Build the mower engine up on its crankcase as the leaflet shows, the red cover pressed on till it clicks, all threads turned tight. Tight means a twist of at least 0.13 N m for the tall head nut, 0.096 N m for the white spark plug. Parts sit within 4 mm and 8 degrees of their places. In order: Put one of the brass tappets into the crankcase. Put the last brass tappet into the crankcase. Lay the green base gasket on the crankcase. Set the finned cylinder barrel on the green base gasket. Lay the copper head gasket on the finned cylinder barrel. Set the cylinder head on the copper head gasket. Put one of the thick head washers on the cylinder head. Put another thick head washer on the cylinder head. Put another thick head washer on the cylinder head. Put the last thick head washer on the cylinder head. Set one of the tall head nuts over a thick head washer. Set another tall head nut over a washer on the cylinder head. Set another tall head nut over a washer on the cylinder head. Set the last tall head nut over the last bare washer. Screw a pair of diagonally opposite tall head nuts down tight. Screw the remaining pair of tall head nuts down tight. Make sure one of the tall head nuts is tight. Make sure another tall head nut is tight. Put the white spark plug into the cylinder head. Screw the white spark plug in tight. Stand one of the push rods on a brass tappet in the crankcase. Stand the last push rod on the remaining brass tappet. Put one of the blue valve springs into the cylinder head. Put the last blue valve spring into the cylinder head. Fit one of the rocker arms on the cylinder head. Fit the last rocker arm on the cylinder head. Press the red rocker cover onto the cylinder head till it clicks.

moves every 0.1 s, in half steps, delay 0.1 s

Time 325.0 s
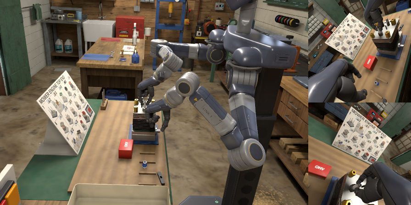C524 R498628535500600500403500526001t513535624i516558625m507544564r490541557l478541552e513578606 L511625475500600500583500445019t514476624i515428625m506456574r490460566l479461560e583624431

hold
hold
hold
R502500501500452500500m500500501r500500501e508494550
R501500503500402500500t501499500i500501500m500500502r500500503l501500502
R504498506498388499500t501498500i499502500m500500507r500499503e531504615
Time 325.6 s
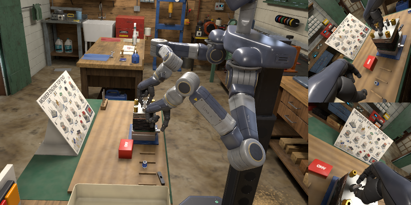C524 R498628534500600501400500501003t514534624i516560625m507544565r490541557l478541552e516578616 L511626474500600500583500445019t514476624i515428625m506456574r490460566l479461560e583623431

R504498506498392499500e539498603
R503498503497400501500r500500502l500500502e535496582
R503498499497410501500m499500502r500500502
R503498499498418499500m499500502
R500496500498420499500i500501500m500500502r500500502l500500502
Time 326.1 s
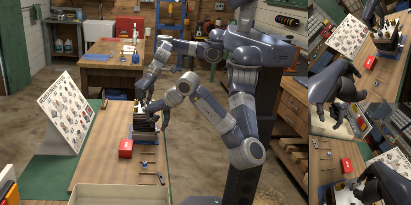C524 R498628535500600501440501420005t515532624i515562625m506543572r490540561l478540555e524579634 L511625475500600500583500445019t514476624i515428625m506456574r490460566l479461560e584623431

R499498502498422499500m500500502
R502498501498420499500r500500502l500500502
R502498501497410501500r500500502e485570456
R502498501497400501500r500500503l501499502
R504500502500392500500t500503501i500497501
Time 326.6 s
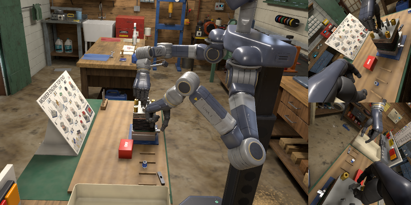C524 R498628535500600500516500401006t515532624i516563625m506543574r490540564l478540558e521593627 L511625475500600500583500445019t514476624i515428625m506456574r490460566l479461560e583624431

R502500501502386501500
R503498499500418500500t500504500i500495500
R504498500500470500500t501504499i501495499
R503500503502528501500t501509497i501491497m500500498r500500498l500500499e506498525
R502500505502578501500t501514495i502487495m500500497r500500497l500500497
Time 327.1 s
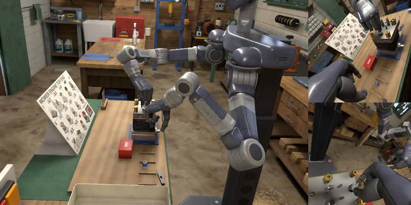C524 R498628534500600500572500430000t515535625i516557625m506543574r490540566l479539559e517592615 L511626474500600500583500445019t514476624i515428625m506456574r490460566l479461560e583623431

R504498506502600501500t502515495i502487495m500500497
R503498503499604502500t503515495i502486495m500500497r500500497l501500497e533502577
R501498503499600502500t505514495m500500497r500500497
R503498503500592500500t506514495m500500497l500501498e519472546
R503498503500588500500m500500497r499500497l500500498e510474526
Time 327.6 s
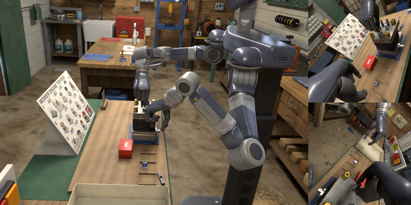C524 R498628535500600501489501401000t512538624i516557625m506544569r491540561l479540555e524590633 L511625475500600500583500445019t514476624i515428625m506456574r490460566l479461560e583624431

R504500502499586502500
R504500502499586502500m500500497r500501497l500501498
R504498502501588503500
R502498501502594501500t507514495m500500497l500501498
R502500501502598501500m500501498r499501499
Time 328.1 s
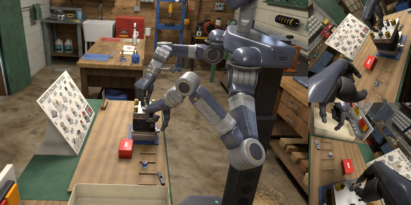C524 R498628535501600500419501441000t512538623i516557625m506544565r490541557l479541552e520585628 L511625475500600500583500445019t514476624i515428625m506456574r490460566l479461560e583623431

R502498501501604503500
R502498501501602503500t507510497i502490496r500501499e469496394
R504498502501566503500t503503499i500497499r501500500
R504498502502526501500t502499500i500502500m500499501
R504498502502508501500t502497500i499503500
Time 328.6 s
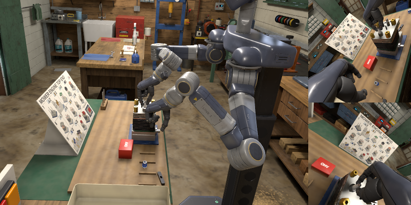C524 R498629535501600500401501515000t509537623i516557625m507545564r491542557l478541551e514585609 L511625475500600500583500445019t514476624i515428625m506456574r490460566l479461560e583623431

Rt502496500i500504500
R502498501
hold
Rt502498501i500502500m500499503r500498503l500500503
Rt503498501i499502500m500498504r499499506l500499503
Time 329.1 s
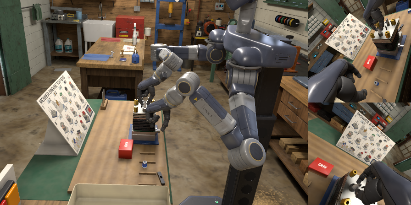C524 R498628535500600501401500515004t511534623i516561625m507544565r491541557l478541551e514584608 L511625475500600500583500445019t514476624i515428625m506456574r490460566l479461560e584623431

R501498503496478500500t503491501i499508500m500500506l500498506
R501498503494442499500r500499503e516502576
R502500505492416498500m500500503r500500502l501499504
R502500505490408498500m500500502r500500502e540520604
R502498505489410495500m500500502r500500502
